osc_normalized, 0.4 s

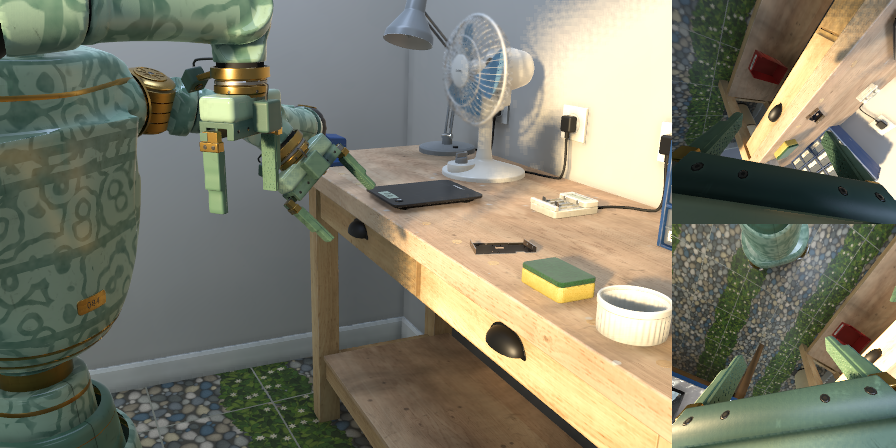R 480 -35 346, 0 0 -100, 0 100 0, 110. L 483 260 247, 60 33 -73, 31 75 59, 110. Camera 918 -708 548, -41 86 -30, 91 42 -1

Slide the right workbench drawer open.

[0.000, 0.000, 0.000, 0.000, 0.000, 0.000, -1.00, 0.237, -0.009, 0.157, 0.525, -0.304, -0.176, -1.00]
